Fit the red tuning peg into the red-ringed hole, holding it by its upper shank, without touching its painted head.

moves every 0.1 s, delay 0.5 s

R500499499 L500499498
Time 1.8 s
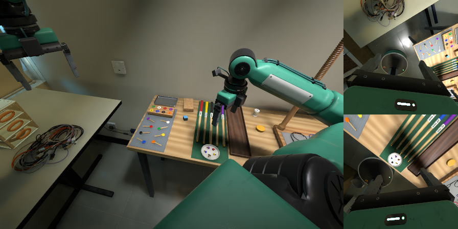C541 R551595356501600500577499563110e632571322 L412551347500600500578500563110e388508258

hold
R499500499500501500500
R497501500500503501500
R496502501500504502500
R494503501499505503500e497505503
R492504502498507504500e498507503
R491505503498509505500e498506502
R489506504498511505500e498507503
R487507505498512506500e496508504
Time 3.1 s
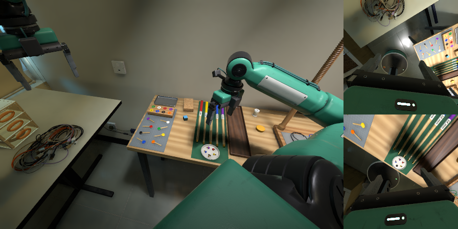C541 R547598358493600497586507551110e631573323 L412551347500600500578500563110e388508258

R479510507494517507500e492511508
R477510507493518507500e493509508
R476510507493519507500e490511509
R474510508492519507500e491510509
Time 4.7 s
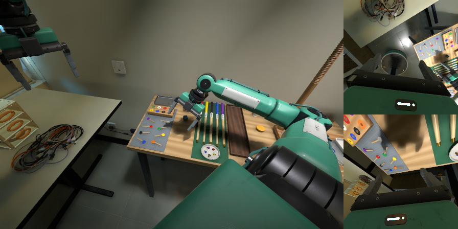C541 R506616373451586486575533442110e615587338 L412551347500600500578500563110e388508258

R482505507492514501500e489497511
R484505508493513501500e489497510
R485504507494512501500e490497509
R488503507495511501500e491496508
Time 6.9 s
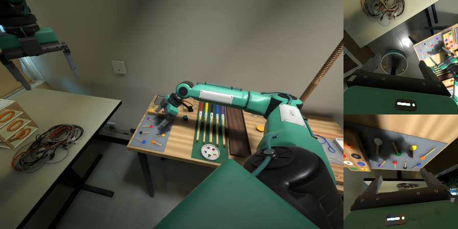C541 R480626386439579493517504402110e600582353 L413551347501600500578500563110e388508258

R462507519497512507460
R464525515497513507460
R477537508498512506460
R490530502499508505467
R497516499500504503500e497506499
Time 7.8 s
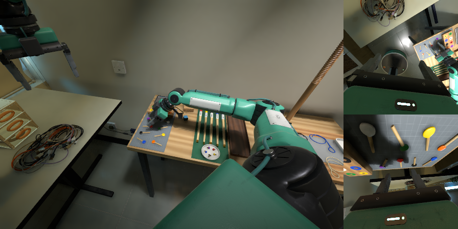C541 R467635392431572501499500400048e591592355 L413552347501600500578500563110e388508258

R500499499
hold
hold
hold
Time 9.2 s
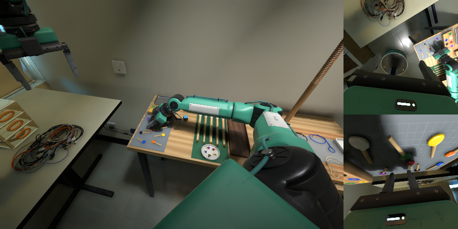C541 R466640392429571503495500400036e591593355 L413551347501600500578500563110e388508258

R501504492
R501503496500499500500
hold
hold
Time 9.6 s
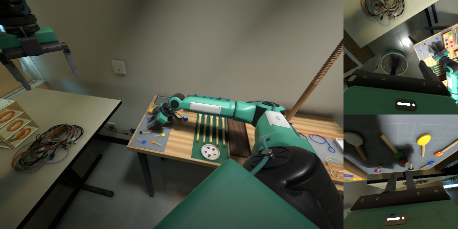C541 R467637387430571498502500400026e592592354 L413551347501600500578500563110e388508258

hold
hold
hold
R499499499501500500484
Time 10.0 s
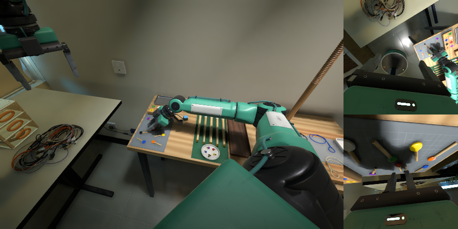C541 R467639384430571496506500400026e593592354 L413551347501600500578500563110e388508258

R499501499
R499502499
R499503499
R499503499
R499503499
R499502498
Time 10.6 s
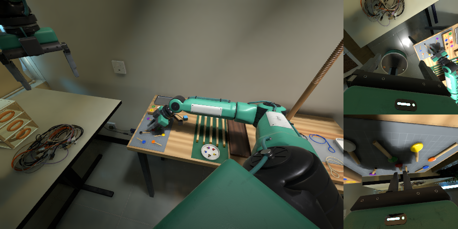C541 R467639384430571496506501400010e593592354 L413551347500600500578500563110e388508258

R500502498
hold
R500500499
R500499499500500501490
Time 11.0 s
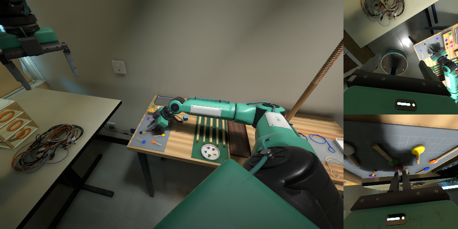C541 R467641384430571496506500400010e593593354 L413551347501600500578500563110e388508258

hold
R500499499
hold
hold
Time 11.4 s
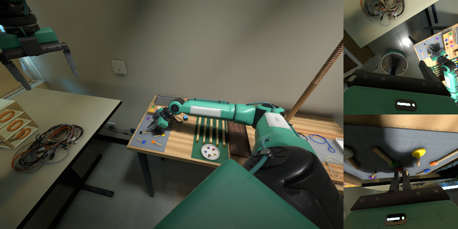C541 R467642384430571496506500400010e592593354 L413551347501600500578500563110e388508258

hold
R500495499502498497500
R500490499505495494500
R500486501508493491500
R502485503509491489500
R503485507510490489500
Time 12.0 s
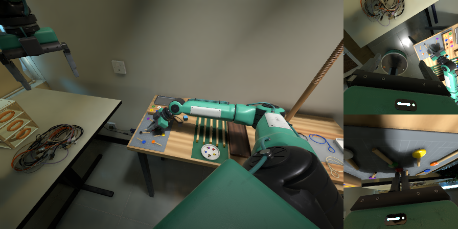C541 R467642384429570496506500400005e593594353 L413551347501600500578500563110e388508258

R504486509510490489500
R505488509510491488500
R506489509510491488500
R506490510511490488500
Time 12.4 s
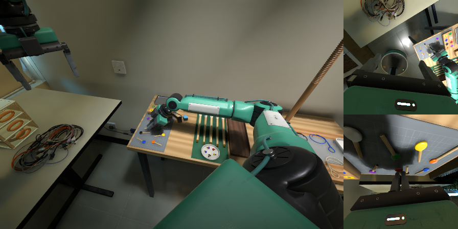C541 R467638385437578497515508401005e591592355 L413551347500600500578500563110e388508258

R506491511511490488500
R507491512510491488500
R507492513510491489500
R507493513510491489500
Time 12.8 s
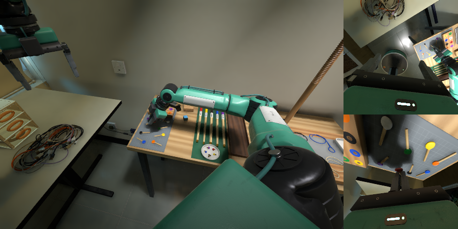C541 R469633389452588501532519407005e585589359 L413551347500600500578500563110e388508258

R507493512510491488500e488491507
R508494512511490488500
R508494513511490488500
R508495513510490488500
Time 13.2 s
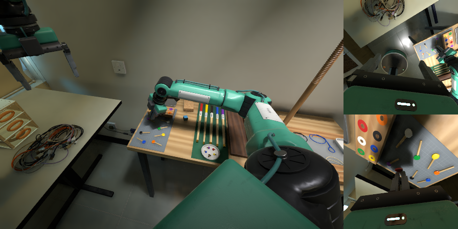C541 R472629395467594510549526417005e580586362 L413551347500600500578500563110e388508258

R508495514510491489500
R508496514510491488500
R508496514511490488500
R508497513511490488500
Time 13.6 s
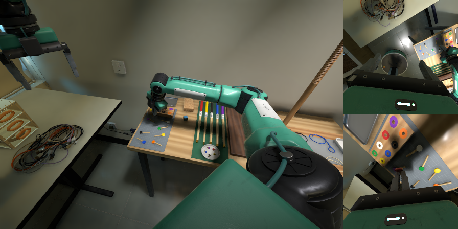C541 R476627401482596522565528430006e576582365 L413551347500600500578500563110e388508258

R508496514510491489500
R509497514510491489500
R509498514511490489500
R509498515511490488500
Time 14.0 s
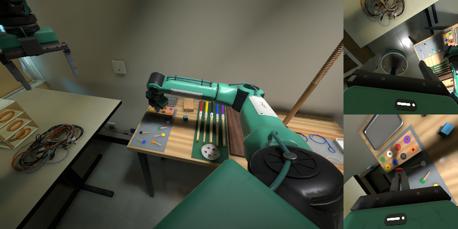C541 R479626408495594535579525445006e573580366 L413551347500600500578500563110e388508258

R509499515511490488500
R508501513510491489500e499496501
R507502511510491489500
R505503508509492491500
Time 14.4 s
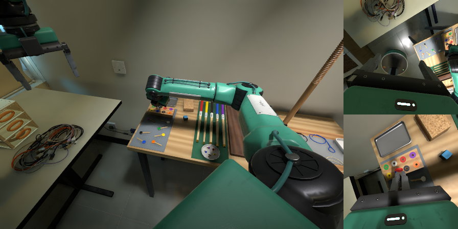C541 R483625415504587549590518460006e572579367 L413551347500600500578500563110e388508258

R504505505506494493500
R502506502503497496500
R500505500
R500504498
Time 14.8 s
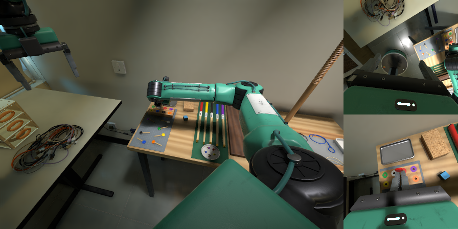C541 R487626421511577563597506476006e572577367 L413551347500600500578500563110e388508258

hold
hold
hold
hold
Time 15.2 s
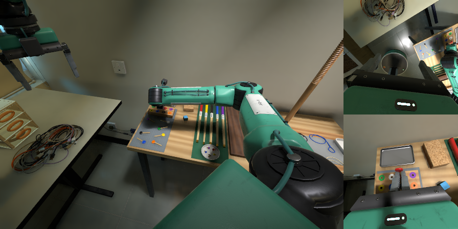C541 R488628424512571570599499484006e572578367 L413552347500600500578500563110e388508258

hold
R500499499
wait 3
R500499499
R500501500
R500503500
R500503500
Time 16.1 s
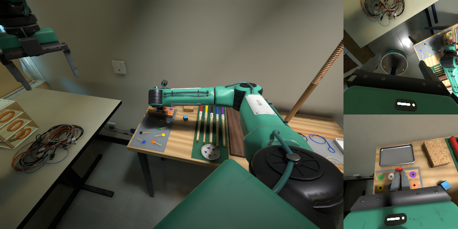C541 R488629424512571570599499484006e572579367 L413552347501600500578500563110e388508258

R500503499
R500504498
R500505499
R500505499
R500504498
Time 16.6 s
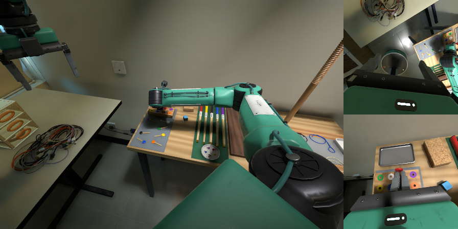C541 R488631424512571570599499484006e572579367 L413552347501600500578500563110e388508258

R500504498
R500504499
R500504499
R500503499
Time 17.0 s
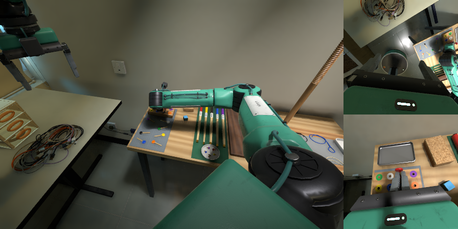C541 R488633424512571570599499483006e572580367 L413552347501600500578500563110e388508258

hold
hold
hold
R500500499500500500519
